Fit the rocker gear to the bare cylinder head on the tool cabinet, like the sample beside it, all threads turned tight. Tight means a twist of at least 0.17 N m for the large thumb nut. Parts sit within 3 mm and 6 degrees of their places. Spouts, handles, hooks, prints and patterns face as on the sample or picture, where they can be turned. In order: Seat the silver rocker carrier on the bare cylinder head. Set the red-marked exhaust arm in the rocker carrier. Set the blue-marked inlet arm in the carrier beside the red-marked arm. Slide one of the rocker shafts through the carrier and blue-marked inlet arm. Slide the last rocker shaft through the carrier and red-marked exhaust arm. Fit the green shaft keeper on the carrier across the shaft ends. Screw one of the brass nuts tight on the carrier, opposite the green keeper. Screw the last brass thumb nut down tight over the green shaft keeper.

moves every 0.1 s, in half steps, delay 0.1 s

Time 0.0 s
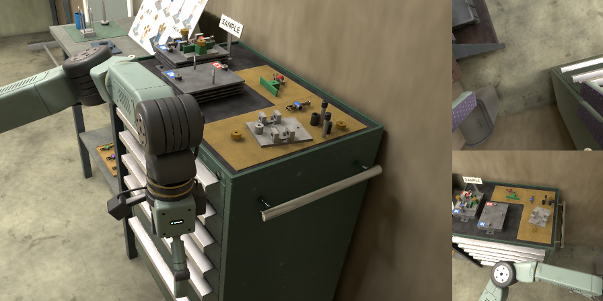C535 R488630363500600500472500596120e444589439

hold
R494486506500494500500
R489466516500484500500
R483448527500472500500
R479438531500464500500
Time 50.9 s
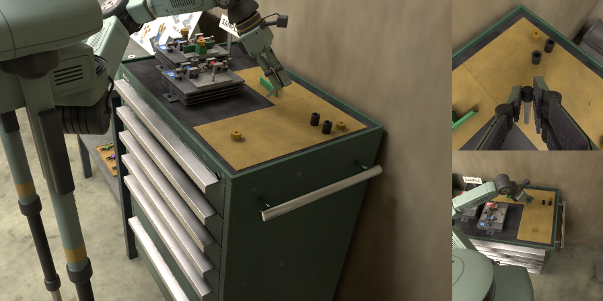C535 R541612495552584485472500404014e434593544

R445506528522546547500
R445508528526546545500
R445506530530544543500e529454477
R441506532534544543500e523450475
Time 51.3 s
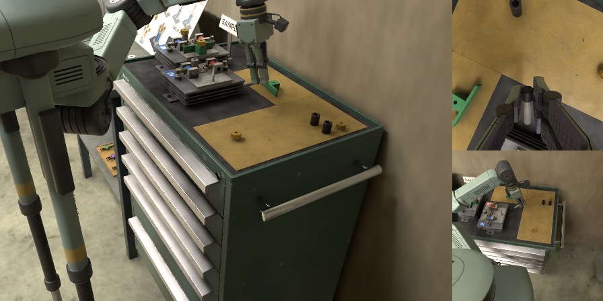C535 R528613502512599491438500422014e442584540

R439508534536542539500e513460479
R437510536537542533500
R449514532531534525500
R463516523523524517500
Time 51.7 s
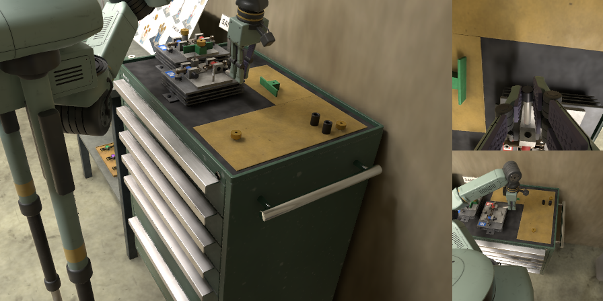C535 R515615509490598516417501444014e443578537

R478512513512512510500
hold
hold
hold
R498504504502500502500
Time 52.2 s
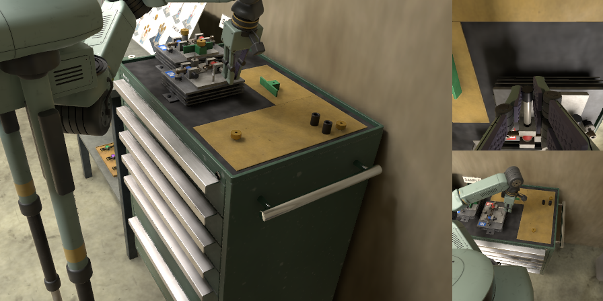C535 R512617510487597522414500448014e442578537

R496506508504500502500
R494504510
R492502512
R489500516
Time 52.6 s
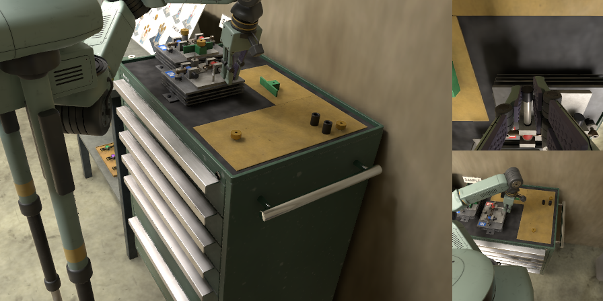C535 R512618512486596523414500448014e442578537

R489498518
R489498518
R487500521
R487500521
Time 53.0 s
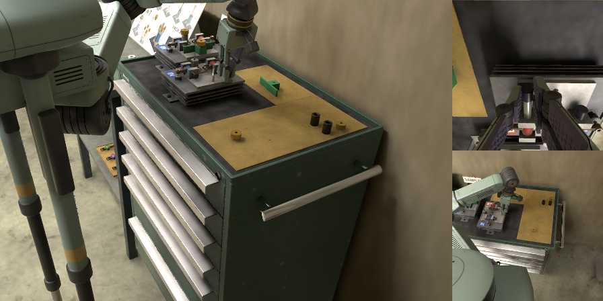C535 R509618517486596523414501448014e437579539

R489500520
R492500512
hold
hold
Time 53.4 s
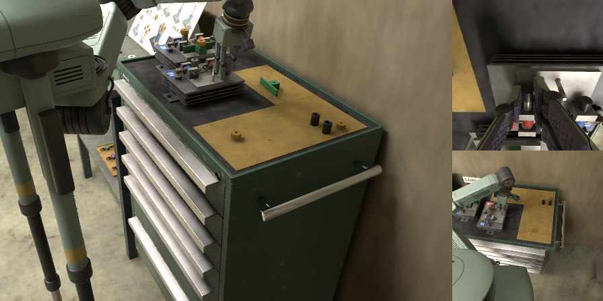C535 R507618519486596523414500448014e434580539

hold
R500500500500500500510
R500500500500500500508
hold
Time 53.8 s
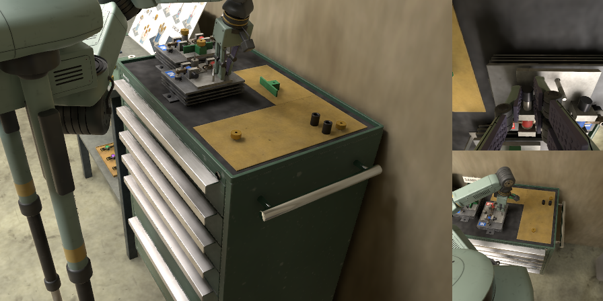C535 R507618519486596523414500448020e434580539

hold
R506500492
R513500479
R519500469
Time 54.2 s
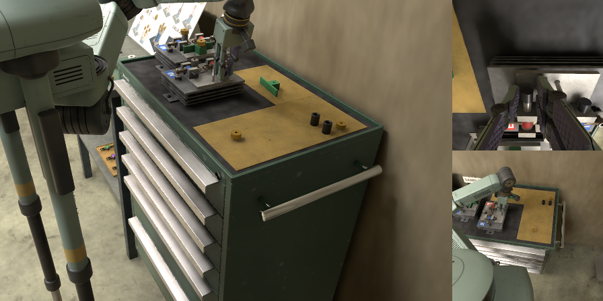C535 R508618517486596523414500448022e436580539

R521500467
R523500479
R528502499
R521502515
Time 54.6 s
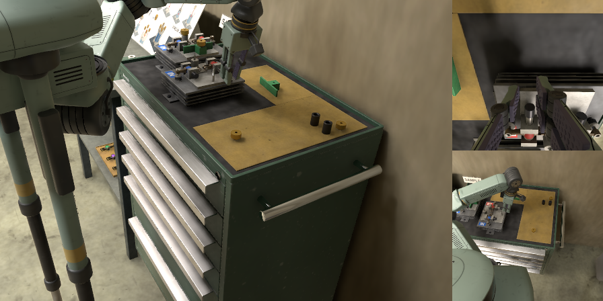C535 R514618513486596524415500448022e443578537

R507502516
R495500516
R489500518
R489500518
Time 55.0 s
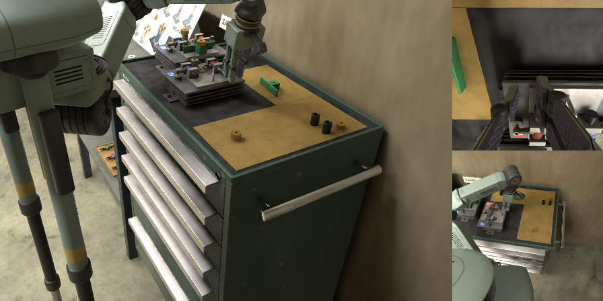C535 R514618516486596523414500448022e442579538

R491500514
R494500508
R496500504
hold
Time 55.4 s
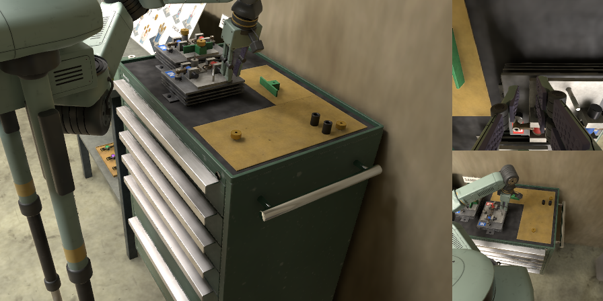C535 R512618519487596523414501448022e439580539

hold
R500484498502500502523
R508472496500500502500
R532482507494504498500
R559504526488506492500
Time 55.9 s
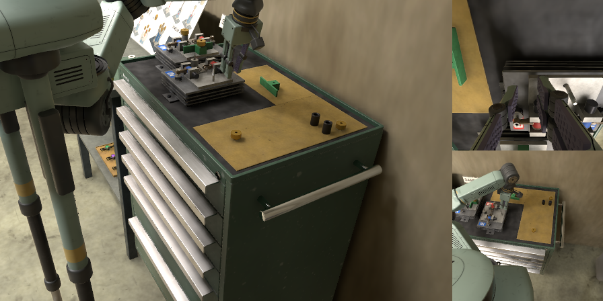C535 R514614518486596523414500449032e442578538

R578524537484508491500
R584532539480510489500
R584534537477512487500e538530505
R580532537482510489500e532516497
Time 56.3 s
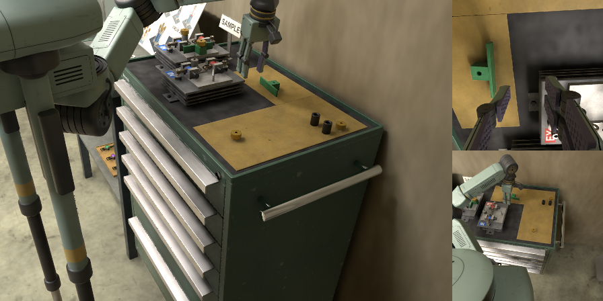C535 R530619526494599509411499454045e451586539

R563526530488508490500e532516497
R545518520492504494500e524516497
R524510511496502496500
hold
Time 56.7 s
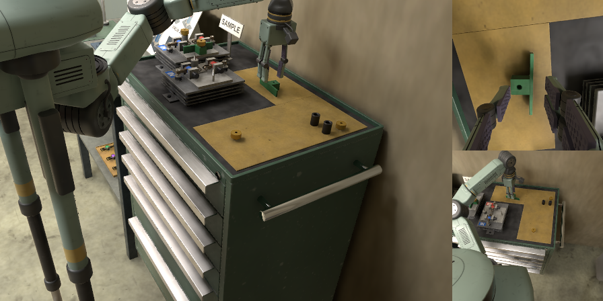C535 R543624532499600500409499458045e457589538

hold
hold
R500516500
R500532500
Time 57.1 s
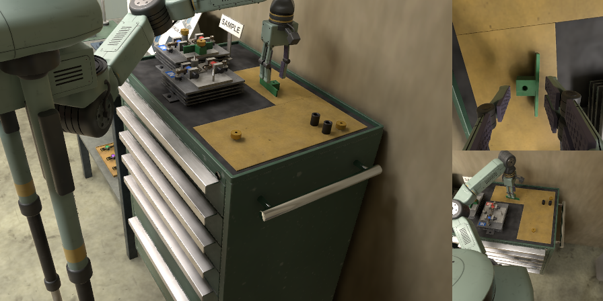C535 R543625532500600500409500459045e456589538

R500534500
R500522500
R500510500
hold
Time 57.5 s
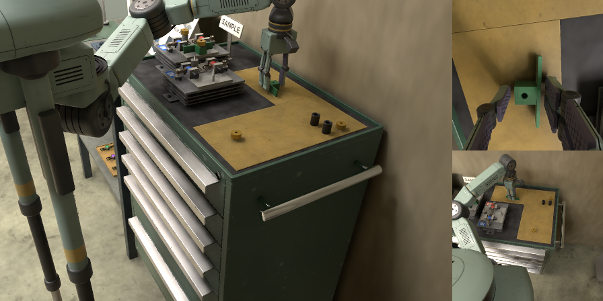C535 R543631532500600500409500459045e456592539

hold
hold
R500500500500500500475
hold
hold
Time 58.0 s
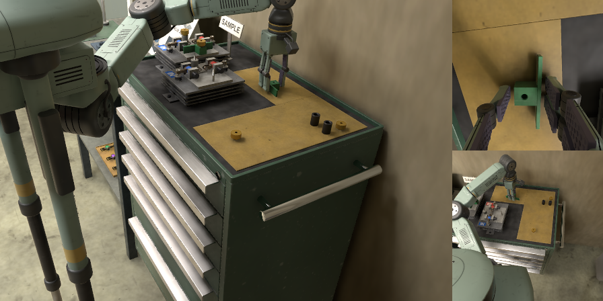C535 R543631532500600500409500459042e456592540

hold
hold
hold
hold
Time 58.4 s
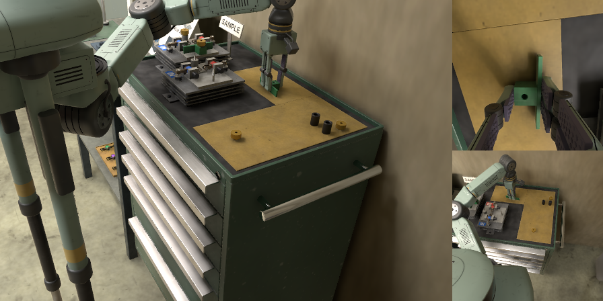C535 R543631532500600500409500459032e456592539

hold
R500494500
R500482500
R494464496500510500500
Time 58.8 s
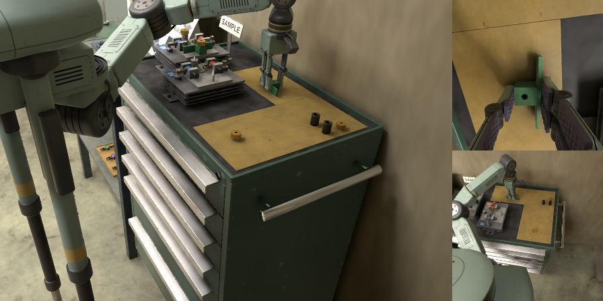C535 R543630532500600500409500459032e456591539

R482448491500526500500
R463442485500542500500
R447444478500554500500
R437452474500562500500
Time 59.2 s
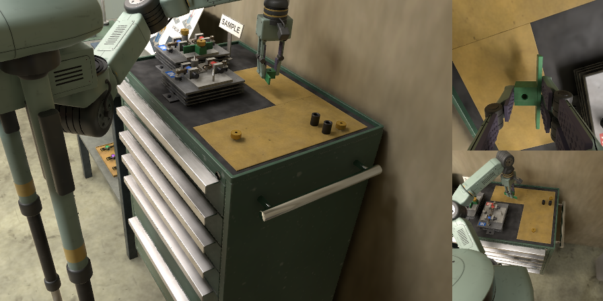C535 R536617529501600500401501487032e451587539

R435460473500564502500e448474502
R437468472500566502500e448474500
R437472472498564502500
R435472473498564502500e452494504
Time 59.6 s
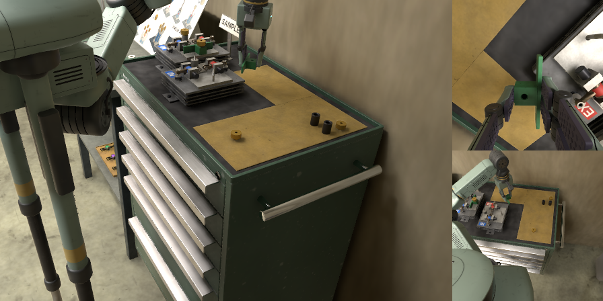C535 R521610523501600501407500536032e440584540

R433474471500564502500e446484498
R431476469500564502500e448492500
R425480467498562502500e438490496
R435494473498550502500e446498498
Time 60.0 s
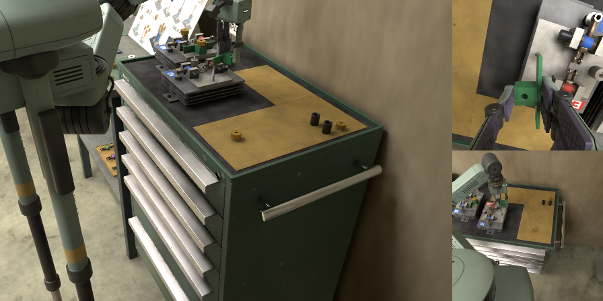C535 R506605516501600501434500575032e427581540

R453510480500536502500e460504500
R476516489498520502500e474502499
R490510496498508500500
hold
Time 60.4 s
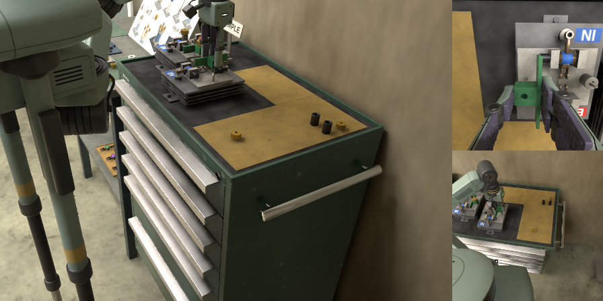C535 R499607513500600500448500586032e421581540

R502498500500500500500
hold
R500502500
R500506500
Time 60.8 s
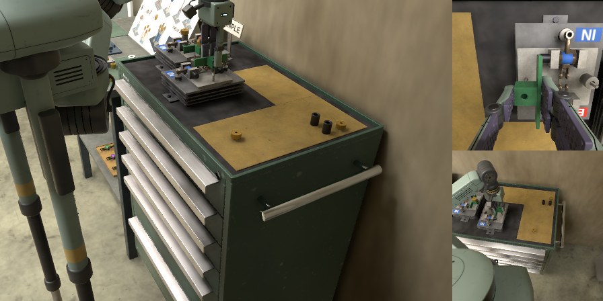C535 R499607513500600500448500586032e421582540

R500508500
R500508500
R500510500
R500510500
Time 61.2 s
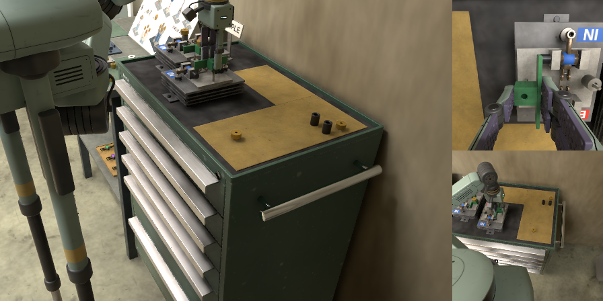C535 R500609513500600500448500586032e421582540

R500508500
hold
hold
hold
R500512500
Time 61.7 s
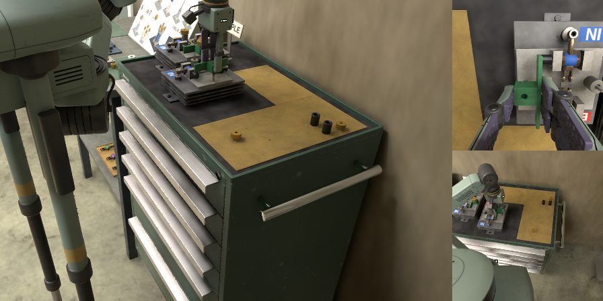C535 R500610513500600500448500586032e420583541

R500524500
R500528500
R500528500
R500520500
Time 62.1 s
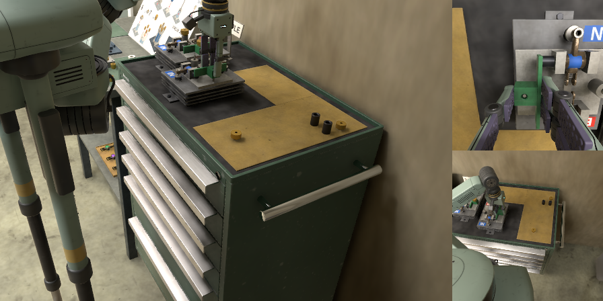C535 R500615513500600500448500586032e420586542

R500512500
hold
hold
R500502500500500500510
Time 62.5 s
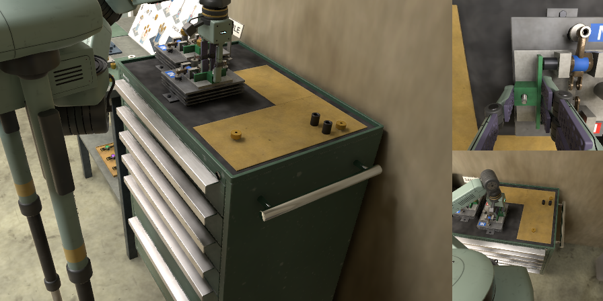C535 R500617513500600500448500586032e420587542

R500502500500500500507
hold
hold
R500486500
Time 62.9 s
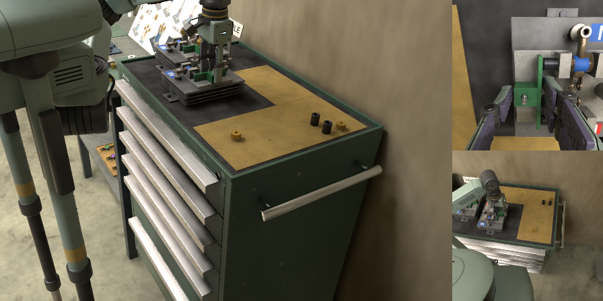C535 R500618513500600500448500586039e420587542

R500462500
R502452492500486500500
R507456476500458500500e501442474
R511472464500438500500
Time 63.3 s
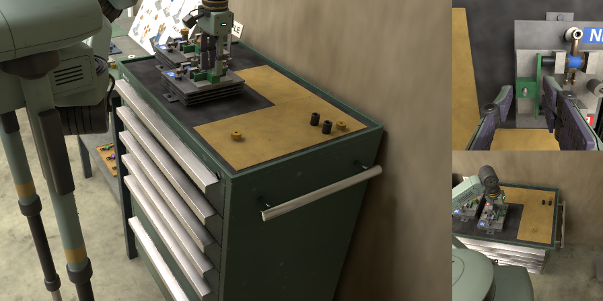C535 R500611513500600500445500583039e420584541

R512490455500430500500
R514504455500428500500e518474487
R514510457500426500500e532502505
R514512459498426500500e532508507
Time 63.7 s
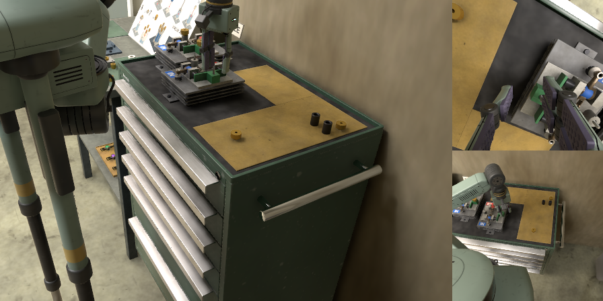C535 R502608504500600501411500546039e422572535

R513514463498428500500e524502501
R511514464500426500500e528506505
R509514464500428500500e532514509
R511516464500426498500e530512505
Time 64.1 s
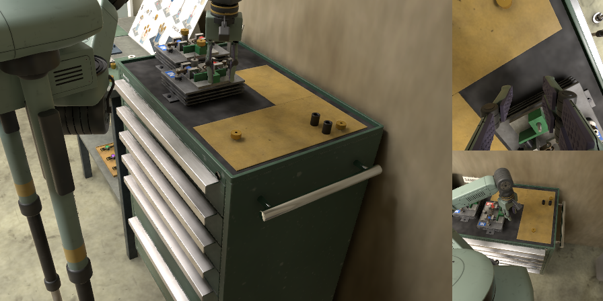C535 R505611495500600500400500493039e429573536

R511516468500426498500e526504499
R511514466500426500500e528502499
R511514466498426500500e530504501
R511516468498428500500e534514505
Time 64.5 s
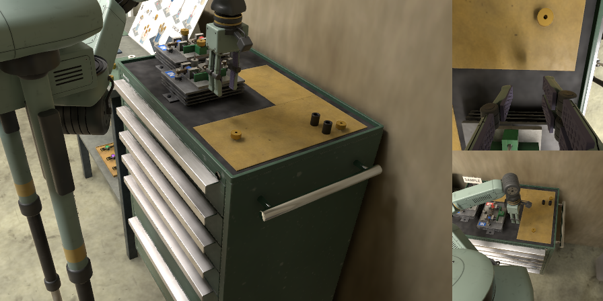C535 R508615486500600500424500435039e437575537

R511516468500428500500e534512503
R511518466500426500500e534506497
R511516464500426500500e534506497
R513516461500428498500e534502495
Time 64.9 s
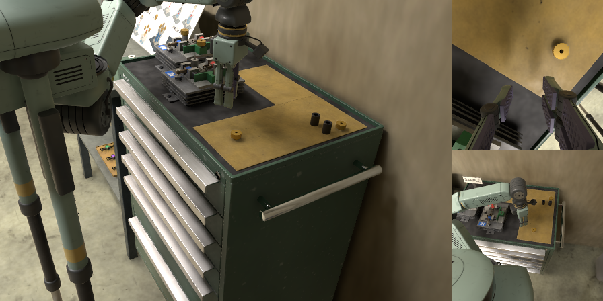C535 R510618479499600500470500405039e445577536

R512518459500426498500e540508494
R512520457500428500500e548516496
R514522455498428500500e552518492
R512518459500440500500e542508490
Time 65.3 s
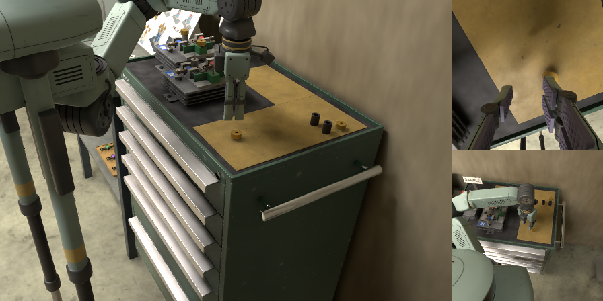C535 R512622471500600500518500402039e452578535

R511514466500454500500e534502489
R507510478500470498500e522504493
R504504492
hold
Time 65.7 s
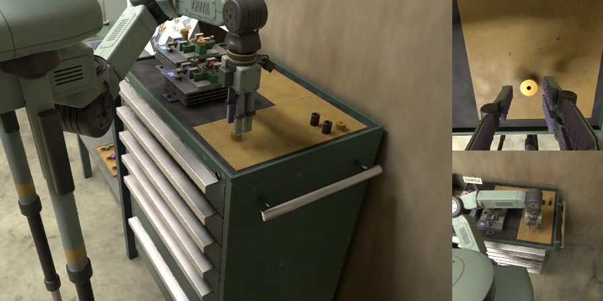C535 R515625463500600501551500414039e459580533

hold
hold
R500516500
R500530500
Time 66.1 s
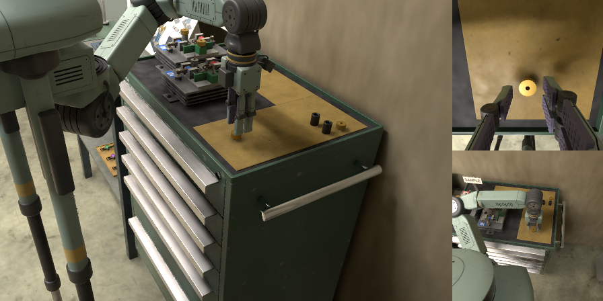C535 R515625463501600500552500414039e459580533

R500530500
R500520500
R498510500
hold
